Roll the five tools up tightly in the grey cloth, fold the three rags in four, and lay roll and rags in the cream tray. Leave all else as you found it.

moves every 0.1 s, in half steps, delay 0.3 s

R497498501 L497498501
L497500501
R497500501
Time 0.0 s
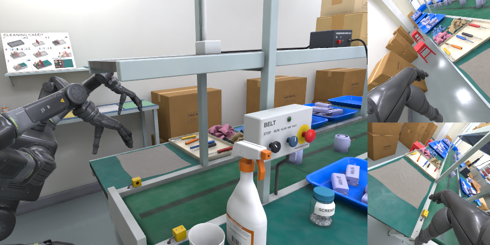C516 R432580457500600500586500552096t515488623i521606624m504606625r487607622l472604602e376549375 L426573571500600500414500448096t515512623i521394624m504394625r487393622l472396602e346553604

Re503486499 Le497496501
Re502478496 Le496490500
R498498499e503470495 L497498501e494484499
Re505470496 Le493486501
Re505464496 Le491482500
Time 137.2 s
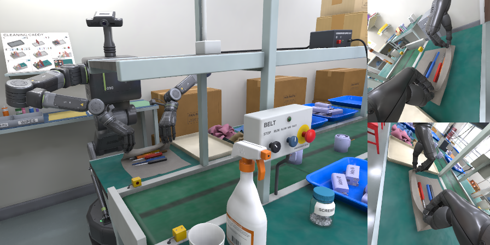C516 R433603510503600500599497485000t515537625i522551625m504550626r487547622l472549609e332535502 L473603532499600497524503597000t515461624i521447626m504449625r487453621l473451609e525525614

R505494494 L505494494
R505494494 L504494493
R504494493 L504494493
R504494493 L504494493
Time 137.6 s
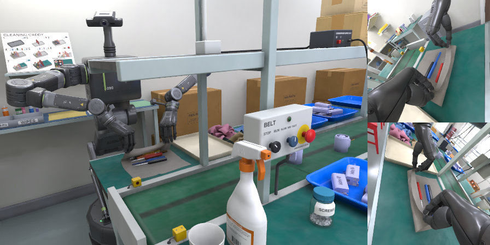C516 R434602508503600500599497485000t515537625i522551625m504550626r487547622l472549609e333534502 L474602531499600497524503597000t515461624i521447626m504449625r487453621l473451609e524524614

R504492493 L504492493
R504492493 L504492493
R504494493 L504492493
R503494495 L503494495
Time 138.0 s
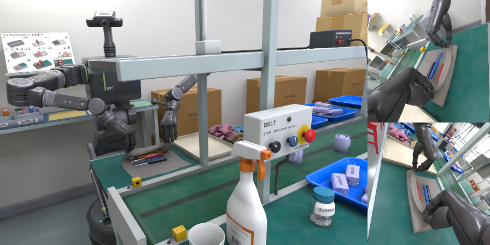C516 R435601506503600500599497485000t515537625i522551625m504550626r487547622l472549609e334534502 L475601529499600497524503597000t515461624i521447626m504449625r487453621l473451609e524523613

R502494496 L502496496
R501496498 L501496498
hold
hold
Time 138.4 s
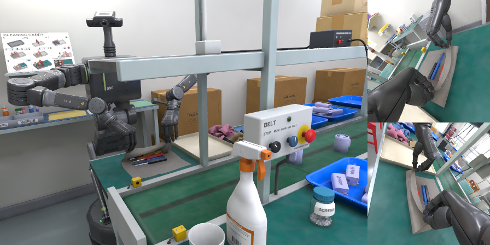C516 R436600505503600500599497485000t515537625i522551625m504550626r487547622l472549609e334533502 L476600527499600497524503597000t515461624i521447626m504449625r487453621l473451609e524522612

hold
hold
R500498500 L502498501
R499498497 L503498499
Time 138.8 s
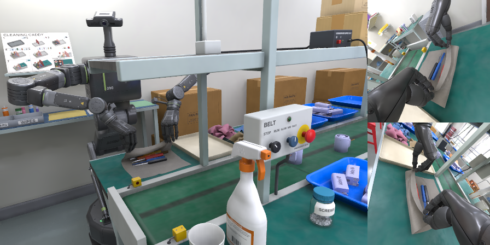C516 R436600504504600500599497485000t515537625i522551625m504550626r487547622l472549609e334533502 L476600527499600497524503597000t515461624i521447626m504449625r487453621l473451609e524522612

R500496496 L505496498
R501496494 L505496498
R501496494 L506496496
R499496493 L507496495
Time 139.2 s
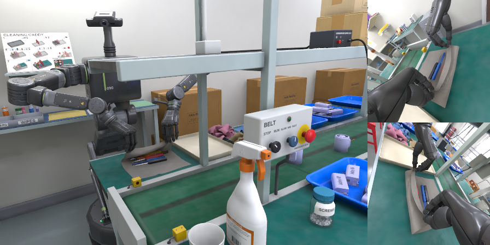C516 R436600504503600500599497485000t515537625i522551625m504550626r487547622l472549609e335533502 L476600527499600497524503597000t515461624i521447626m504449625r487453621l473451609e524522612

R500494491 L507496495
R503496490 L507496495
R504496493 L505496494
R503496495 L505496494
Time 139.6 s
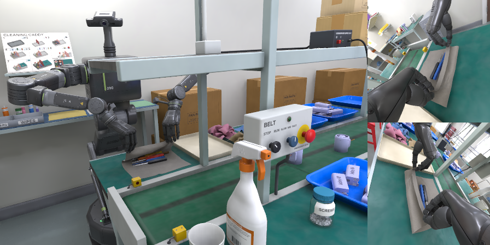C516 R436600502503600500599497485000t515537625i522551625m504550626r487547622l472549609e335532501 L478600526499600497524503597000t515461624i521447626m504449625r487453621l473451609e524522612

R503496495 L505496496e499492497
R504496493 L505496496e499492497
R504496493 L505496494e496494491
R505496491 L505498491e498496495
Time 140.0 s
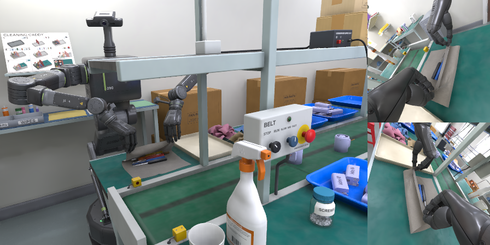C516 R437599500503600500599497485000t515537625i522551625m504550626r487547622l472549609e335532501 L479599524499600497524503597000t515461624i521447626m504449625r487453621l473451609e523521611

R504496493 L505496491e498496495
R504498493 L504496493e498498495
R504496493 L504496493e499496497
R505496491 L504496493e496498491
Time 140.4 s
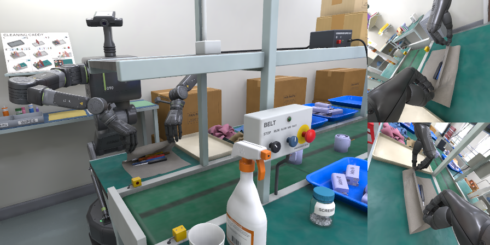C516 R438599498503600500599497485000t515537625i522551625m504550626r487547622l472549609e337532501 L480599522499600497524503597000t515461624i521447626m504449625r487453621l473451609e523520610

R504496493 L505496494e496498491
R504496493 L505496494
R503498495 L505498496
R504496497 L502498496
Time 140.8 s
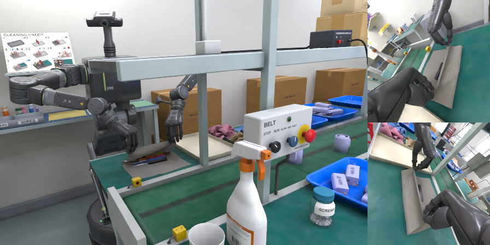C516 R439599496503600500599497485000t515537625i522551625m504550626r487547622l472549609e338532501 L481599521499600497524503597000t515461624i521447626m504449625r487453621l473451609e522519609

L501498498
R500498500
hold
hold
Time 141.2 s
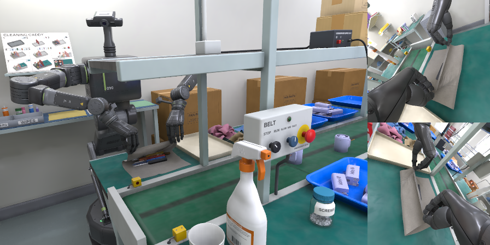C516 R440599495503600500599497485000t515537625i522551625m504550626r487547622l472549609e338532501 L482599519499600497524503597000t515461624i521447626m504449625r487453621l473451609e522519608

hold
hold
R500500500502500501500 L500500500502500501500
R502502496505500503500 L502502496504500505500
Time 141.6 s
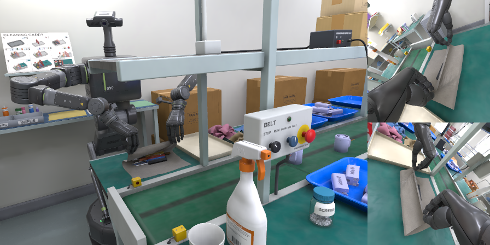C516 R440599495504600500599497485000t515537625i522551625m504550626r487547622l472549609e338532501 L482599519499600497524503597000t515461624i521447626m504449625r487453621l473451609e522519608

R505506491508500506500 L505506491508500506500
R505508489510500507500e524496497 L507510490511500505500
R508510488512500506500 L507512490512500506500
R508510488512500506500 L507510490512500506500e489504477
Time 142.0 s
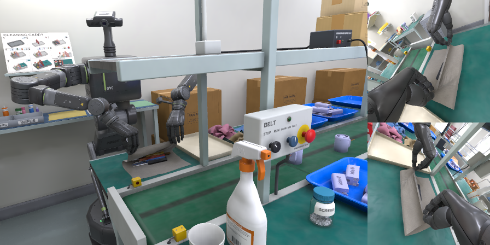C516 R440599495502600502599498485000t515537625i522551625m504550626r487547622l472549609e340532501 L483599519497600499524502597000t515461624i521447626m504449625r487453621l473451609e521519606

R506510488512500508500 L505510489512500506500
R505510489512500508500 L505510489512500506500
R505512489512500506500 L505510489512500508500
R506512492511500505500 L506510492510500507500
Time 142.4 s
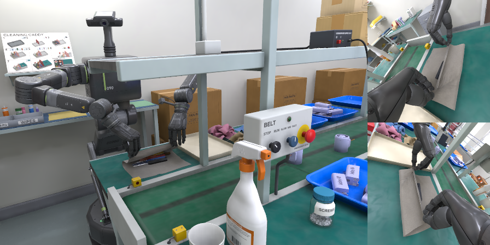C516 R442602492497599511599505485000t515537625i522551625m504550626r487547622l472549609e345533500 L484602517493599507524494597000t515461624i521447626m504449625r487453621l473451609e520520602

R506512492511502505500 L506512492510500507500
R505512494510500507500 L504514493511500505500
R504514493510500507500 L504514493511500505500
R504514493510500507500 L504514493511500505500
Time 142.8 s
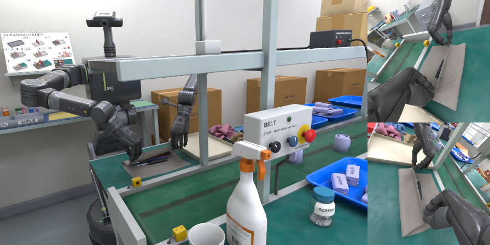C516 R443604490492598519598511486000t515537625i522551625m504550626r487547622l472549609e350535500 L485604515488598515524488596000t515461624i521447626m504449625r487453621l473451609e518524599

R502514492511500505500 L506514492511500505500
R503514495511500505500 L504514493510500507500
R503510495509500505500 L503510495508500506500
R504506497507500504500 L502506496507500504500
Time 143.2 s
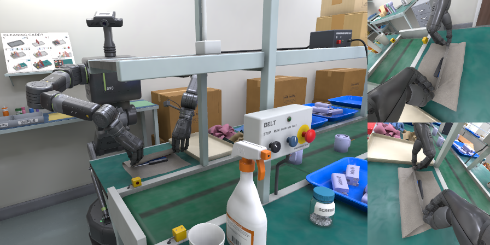C516 R444607489487596526598517486000t515537625i522551625m504550626r487547622l472549609e355538501 L486607513484596523525482595000t515461624i521447626m504449625r487453621l473451609e516529595

L501502498
R499500502 L497500501502500501500
hold
hold
